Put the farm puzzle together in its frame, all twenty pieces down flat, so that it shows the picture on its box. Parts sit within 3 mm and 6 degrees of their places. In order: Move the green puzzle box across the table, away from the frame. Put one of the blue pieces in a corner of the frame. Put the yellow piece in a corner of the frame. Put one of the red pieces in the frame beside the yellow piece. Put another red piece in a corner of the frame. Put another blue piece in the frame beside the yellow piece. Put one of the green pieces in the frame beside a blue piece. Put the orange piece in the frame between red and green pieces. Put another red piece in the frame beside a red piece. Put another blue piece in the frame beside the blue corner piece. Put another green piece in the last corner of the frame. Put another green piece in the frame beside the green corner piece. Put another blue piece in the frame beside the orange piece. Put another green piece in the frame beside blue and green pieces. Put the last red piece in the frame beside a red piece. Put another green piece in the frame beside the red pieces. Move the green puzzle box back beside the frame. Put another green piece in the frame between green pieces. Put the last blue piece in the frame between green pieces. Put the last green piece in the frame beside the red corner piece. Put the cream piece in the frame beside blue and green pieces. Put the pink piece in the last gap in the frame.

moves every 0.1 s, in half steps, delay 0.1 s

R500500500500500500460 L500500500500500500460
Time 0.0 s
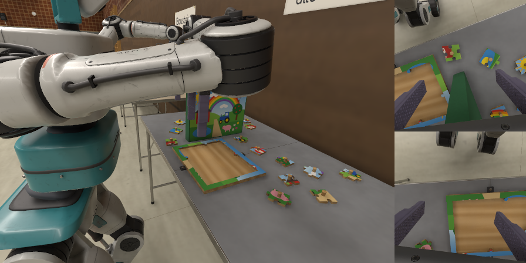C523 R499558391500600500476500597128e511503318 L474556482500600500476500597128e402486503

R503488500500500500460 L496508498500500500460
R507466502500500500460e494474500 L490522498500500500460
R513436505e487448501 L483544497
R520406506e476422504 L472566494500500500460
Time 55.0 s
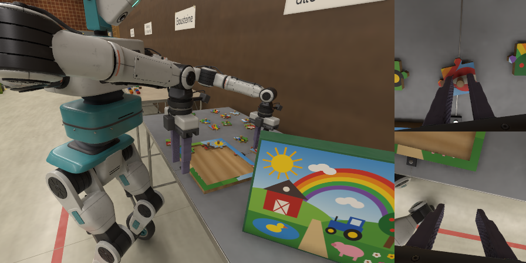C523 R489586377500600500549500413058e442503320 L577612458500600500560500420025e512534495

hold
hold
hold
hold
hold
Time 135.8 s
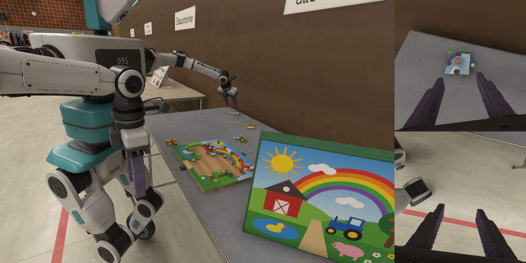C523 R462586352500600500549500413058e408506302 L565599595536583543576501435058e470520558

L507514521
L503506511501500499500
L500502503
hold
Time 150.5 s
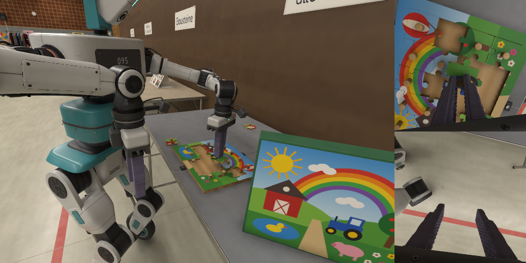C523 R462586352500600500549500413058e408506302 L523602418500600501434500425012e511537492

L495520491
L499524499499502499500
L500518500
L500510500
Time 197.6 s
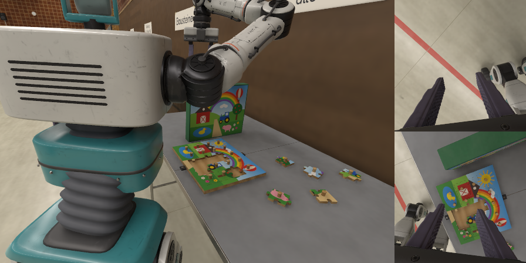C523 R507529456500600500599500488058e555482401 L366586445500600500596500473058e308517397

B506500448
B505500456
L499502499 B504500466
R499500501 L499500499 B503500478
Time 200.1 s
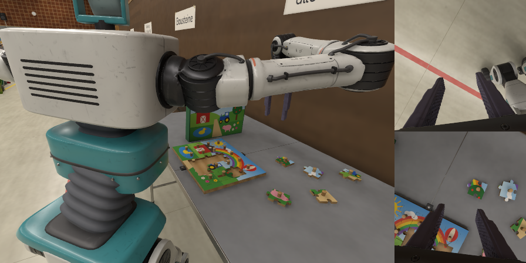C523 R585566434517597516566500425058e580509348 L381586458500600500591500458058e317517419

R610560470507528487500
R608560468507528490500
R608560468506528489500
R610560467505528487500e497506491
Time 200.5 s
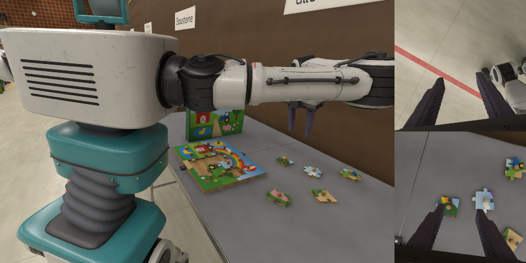C523 R610579427528595515548500412058e580514342 L381586458500600500591500458058e317517419

R610558467505528487500
R607556467506528486500
R597554468505524487500
R587546472504522490500
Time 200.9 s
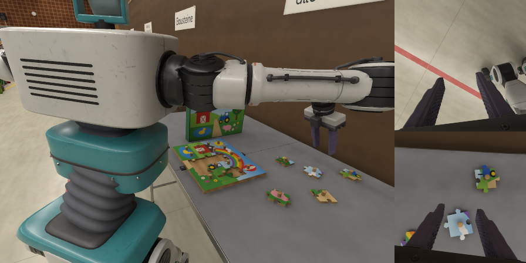C523 R634593419540591511528499404058e580515344 L381586458500600500591500458058e317517419

R567536477503518492500
R551526484502512493500
R536516491502508496500
R520512495502506496500
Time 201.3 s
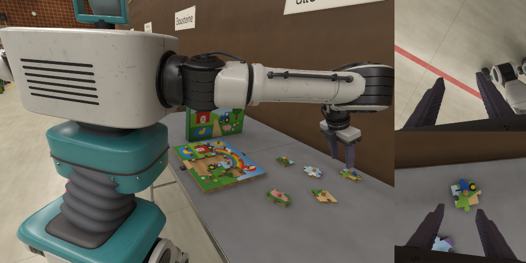C523 R648600414545589507516500401058e580517348 L381586458500600500591500458058e317517419

R507506499
R503500500
hold
hold
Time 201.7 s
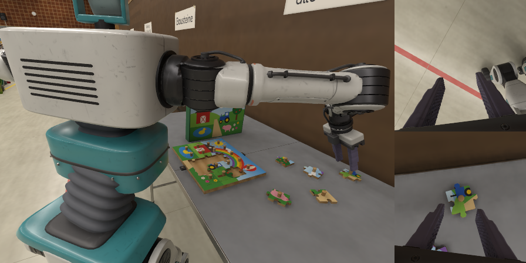C523 R650601413547588507514500401058e580517349 L381586458500600500591500458058e317517419

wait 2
R520512503500500500467
R538524505e499502545 Le500502500
R542532507
R537528506500500500500
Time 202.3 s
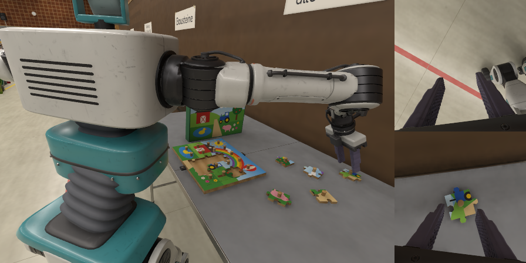C523 R655605414547588507514500401037e580518357 L381586458500600500591500458058e317517419

R524528502
R513522502
R506514500
R501508501
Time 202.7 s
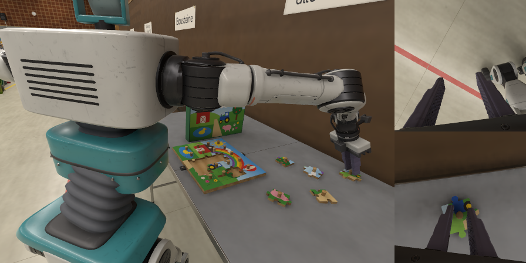C523 R660610415546588507514500401025e579521362 L381586458500600500591500458058e317517419

R500504500
hold
hold
R500500500500500500475
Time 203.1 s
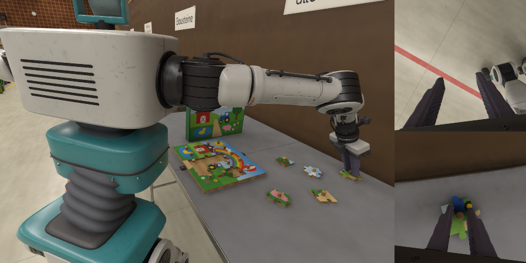C523 R660611415547588507514500401025e579522362 L381586458500600500591500458058e317517419

hold
hold
hold
hold
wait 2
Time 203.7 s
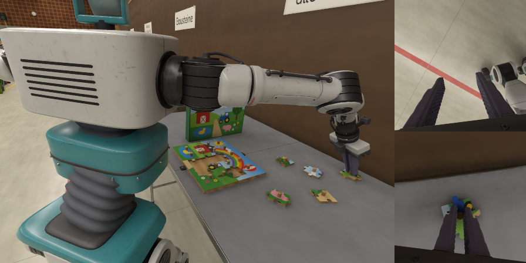C523 R660611415547588507514500401012e579522362 L381586458500600500591500458058e317517419

hold
R500480500
R499460501500498500500
R489448505500490500500
R476446512500480500500
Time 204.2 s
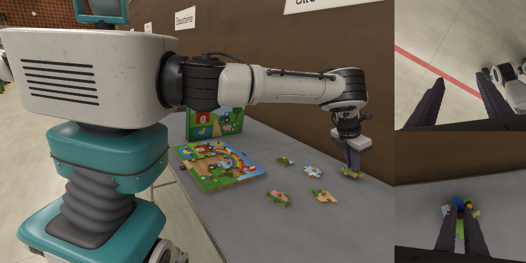C523 R659604415547588508518500402012e580518358 L381586458500600500591500458058e317517419

R457456519500464500500
R440472527499448501500
R420486535499436501500
R404494539501428501500
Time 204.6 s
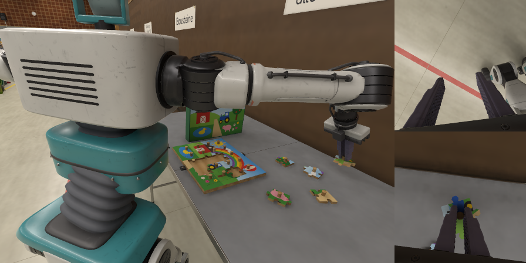C523 R646597421540588524553499415012e580517344 L381586458500600500591500458058e317517419

R397500537501424501500
R393502533501422501500
R389502529499422501500
R388502524499422501500
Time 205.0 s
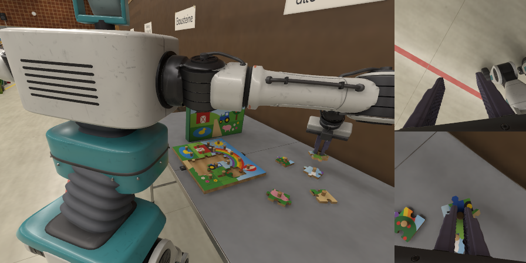C523 R622596428520588542591499459012e578518333 L381586458500600500591500458058e317517419

R386502520500422503500
R385502516500422503500
R384502512500422503500
R385500507500422503500
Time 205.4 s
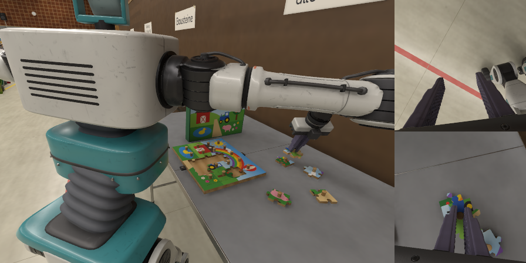C523 R597596432493588546598499517012e578519332 L381586458500600500591500458058e317517419

R388502502499422501500
R390502498500422500500
R393502495500422500500e506488538 Le500502500
R397502491499422501500
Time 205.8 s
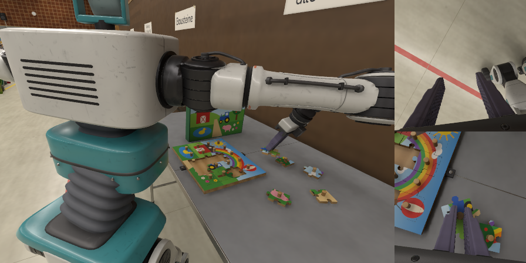C523 R572597431468588534571499570012e579517338 L381586458500600500591500458058e317517419

R404498489499422501500
R408502485499424501500
R414500485500424500500
R418500484500422500500
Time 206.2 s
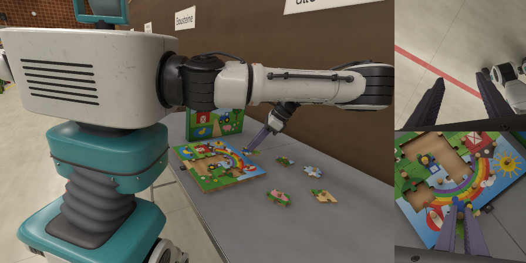C523 R552597428454588509519500598012e580515350 L381586458500600500591500458058e317517419

R425500486500422500500
R431500486500424500500e491488575
R435500487500424500500e485486580
R442500489500424500500e480488583
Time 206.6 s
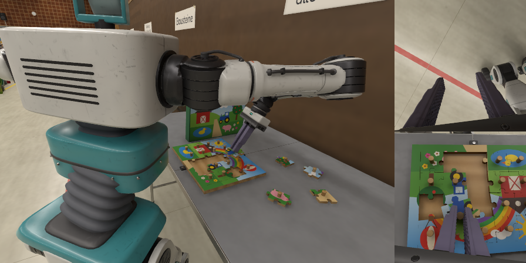C523 R536597425457589482460499592012e578513367 L381586458500600500591500458058e317517419

R448500492499424501500
R451500497499424501500
R455504502500424500500
R459504506501426499500
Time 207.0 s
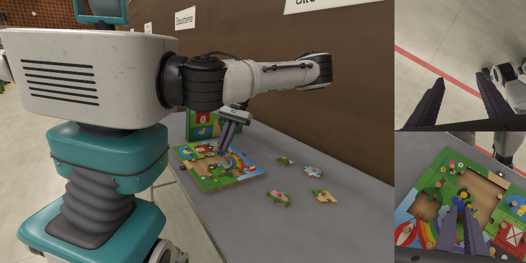C523 R525597424475588460415500553012e571513386 L381586458500600500591500458058e317517419

R464508509501432499500
R471512511500440500500e455502565
R477516511500452500500e459502553
R481520509501464501500e468506539
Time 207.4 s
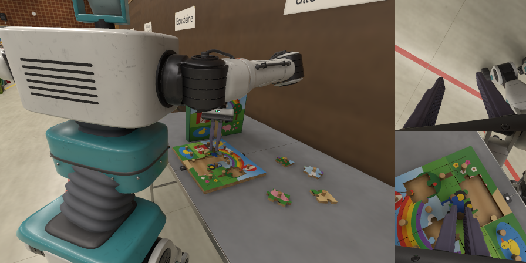C523 R518600426496588453400500509012e561513401 L381586458500600500591500458058e317517419

R489518508501476501500
R494514506503486500500
R499518501501492499500
R500522500
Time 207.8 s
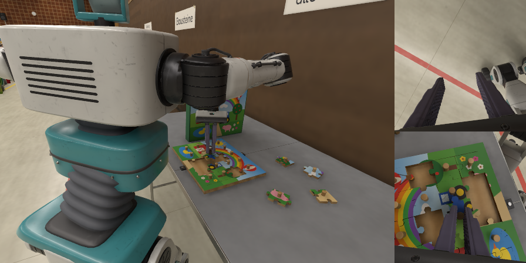C523 R516603428502588453400500495012e558515404 L381586458500600500591500458058e317516419

R500520500
R499512501
hold
R500500500
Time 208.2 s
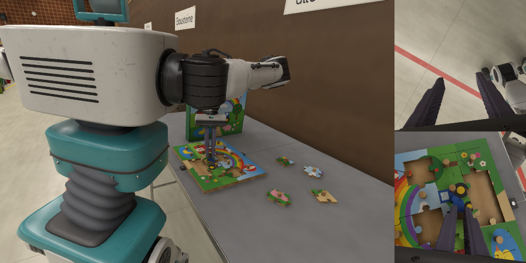C523 R516606428502588453400500495012e557517405 L381586458500600500591500458058e317516419

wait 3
R500500500
R500502500
R500506500
R500508500499500501500
R500510500
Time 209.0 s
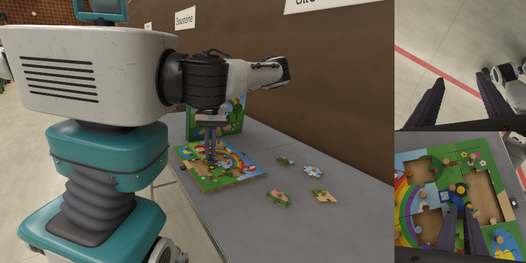C523 R516607428502588453400500495012e557517405 L381586458500600500591500458058e317516419

R499510499
R499510499
R500510500
hold
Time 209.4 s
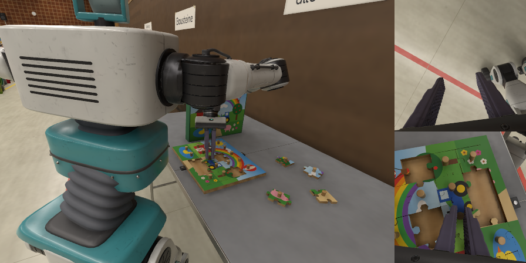C523 R516609428502588453400499495012e557519405 L381586458500600500591500458058e317516419

R501500501500500500518
hold
R500500500
hold
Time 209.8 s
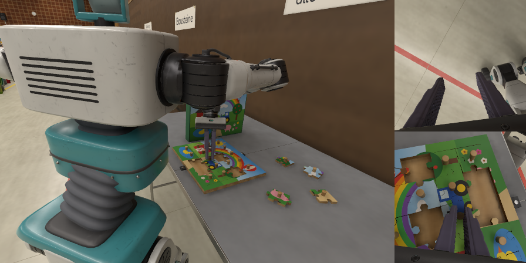C523 R516610428502588453400499495012e557519405 L381586458500600500591500458058e317516419

hold
hold
hold
hold
R500474500
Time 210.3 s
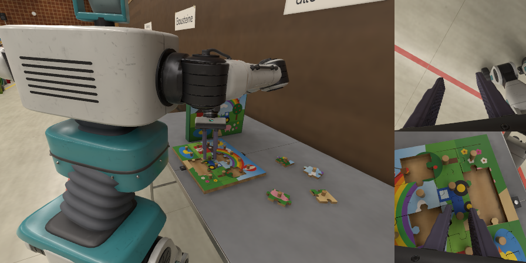C523 R516610428502588453400499495030e557519405 L381586458500600500591500458058e317516419

R503450500501502499528
R510446499501508499500
R523454495503518500500
R541468494506532500500
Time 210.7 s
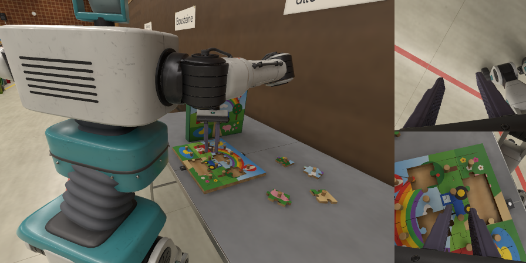C523 R519599427499589455400500502038e561513401 L381586458500600500591500458058e317516419

R558482491510544499500
R577494493511556497500e554490415
R594500494513564496500e552494404
R608502497513570493500e545500399
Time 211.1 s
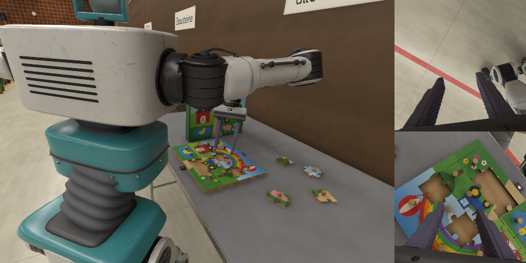C523 R535596426484593467410500543058e573511382 L381586458500600500591500458058e317516419

R615502495513572490500e535502400
R620502496512570489500e525502410
R623502496510570487500
R625502494507568485500
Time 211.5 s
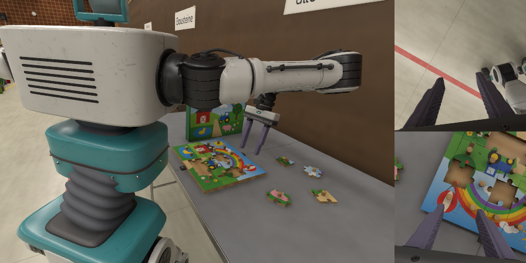C523 R562597425478597487446499584058e579512362 L381586458500600500591500458058e317516419

R625500491505566485500
R625500489505566485500
R626502487502566484500
R628502483499564484500e499498487
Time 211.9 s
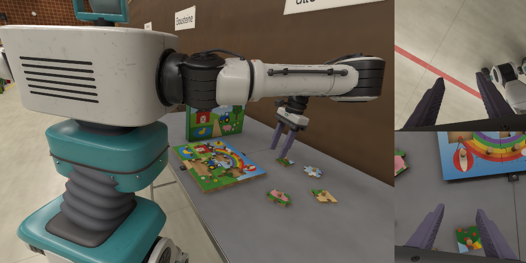C523 R590597423485599499495500600058e580513353 L381586458500600500591500458058e317516419

R625504480499562484500e500496500
R614506480497556486500
R599508480496550487500
R578512483496540490500
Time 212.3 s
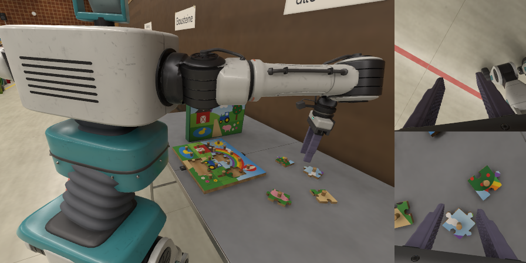C523 R616598418495600502539500592058e580514355 L381586458500600500591500458058e317516419

R560516487497530491500
R540516492499520493500
R524512496499510496500
R511506497499504499500
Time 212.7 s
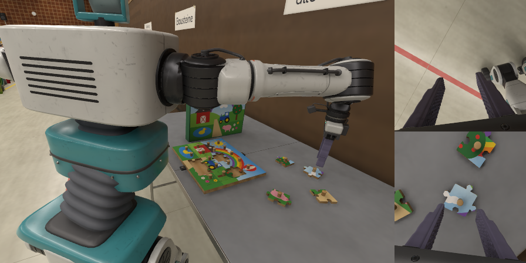C523 R625601416499600500554500584058e580515359 L381586458500600500591500458058e317516419

hold
hold
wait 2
R494514503500500500467e500512494 Le500514500
R487526504
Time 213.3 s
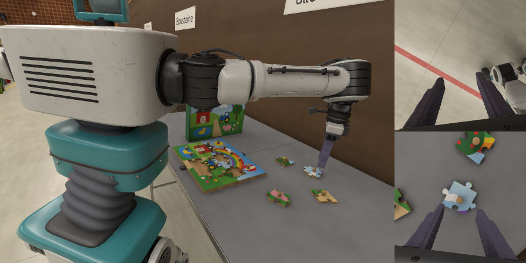C523 R626602416500600500555500584058e580516359 L381586458500600500591500458058e317517419

R486532505
R487534504
R491532503
R496524501
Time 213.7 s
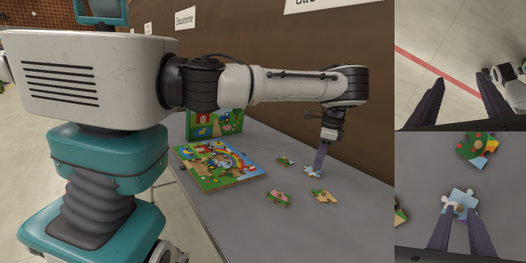C523 R623609416500600500555500584025e579519360 L381586458500600500591500458058e317518419

R499516501
R500510500
hold
hold
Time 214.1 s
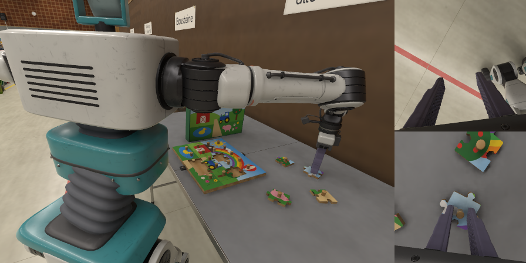C523 R622613417500600500555500584025e579520360 L381586458500600500591500458058e317518419

R500500500500500497475
hold
R500500500500500500500
hold
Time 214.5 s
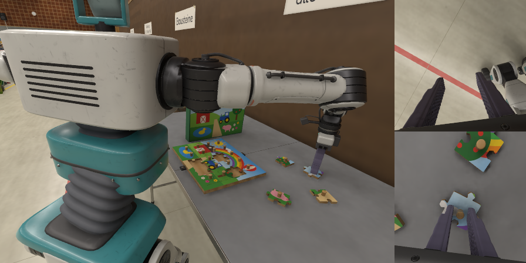C523 R622613417501600500555499584025e579520360 L381586458500600500591500458058e317518419

hold
hold
hold
hold
R500480500
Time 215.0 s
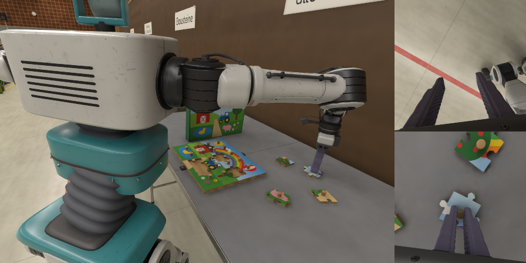C523 R622613417500600500554500584012e579520360 L381586458500600500591500458058e317518419

R497460500
R486446503500494500500
R469442508500486500500
R445454512499478501500
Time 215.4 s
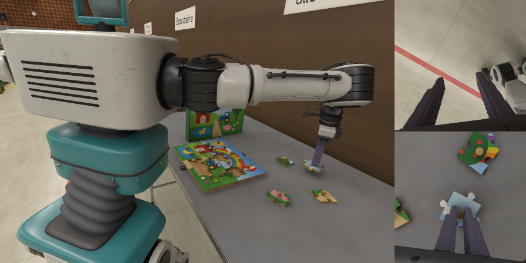C523 R619602417501600501550499587012e580516355 L381586458500600500591500458058e317518419

R425474514499468501500
R406488521500460500500
R392496523499454501500
R388500524500452503500e499490499
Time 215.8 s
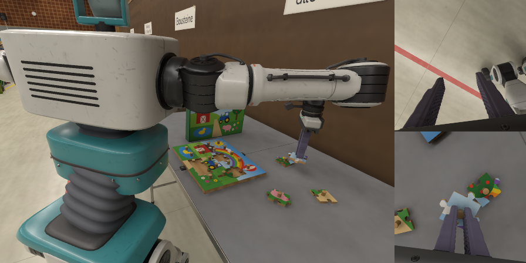C523 R599598422501600500522500597012e580515350 L381586458500600500591500458058e317518419

R388502524500452503500
R386500523500452503500
R386500523499452501500
R386500526500452500500
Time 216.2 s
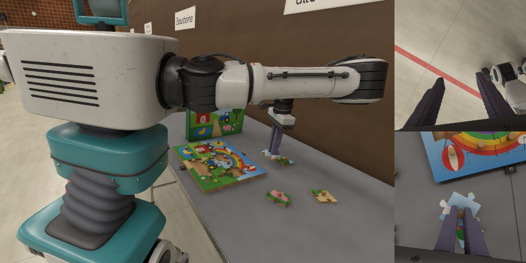C523 R573598427501600500485500599012e580513354 L381586458500600500591500458058e317518419

R386502526501454501500
R388502524500454503500e493490554
R389502523500452503500e487484565
R398508520500456500500
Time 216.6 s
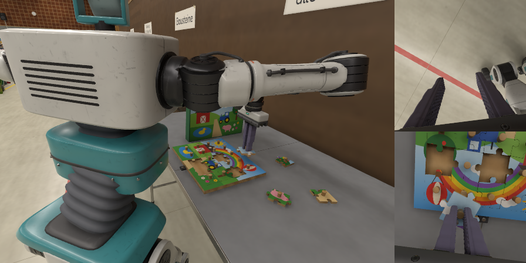C523 R551598432501600501454500589012e579512362 L381586458500600500591500458058e317518419

R409512518500462500500
R428516514500470503500
R447520512500478503500
R464518509501484501500
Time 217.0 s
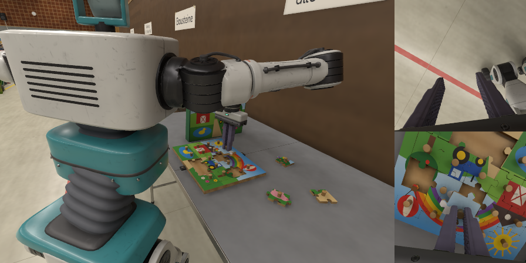C523 R533601435500600500432500573012e575511376 L381586458500600500591500458058e317518419

R477516505501490501500
R489518503
R497522500
R501518499
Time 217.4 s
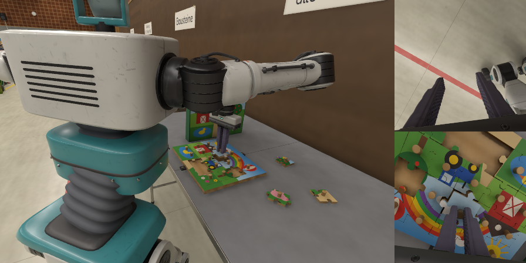C523 R529606436499600501428499569012e574513381 L381586458500600500591500458058e317518419

R501512501
R500506500
hold
hold
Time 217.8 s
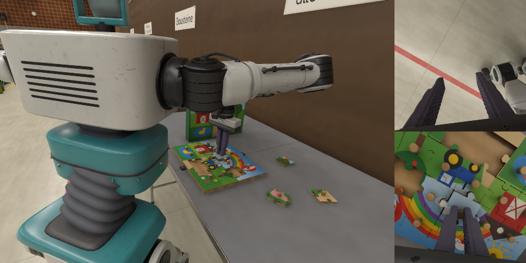C523 R529608436500600501428499569012e573514381 L381586458500600500591500458058e317518419

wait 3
R500504500
R500508500
R500508500
R501508501
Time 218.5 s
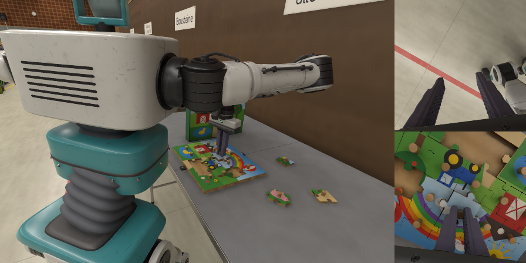C523 R529609436499600501428499569012e573514381 L381586458500600500591500458058e317518419

R501512499
R501516499
R500500500
R501500499
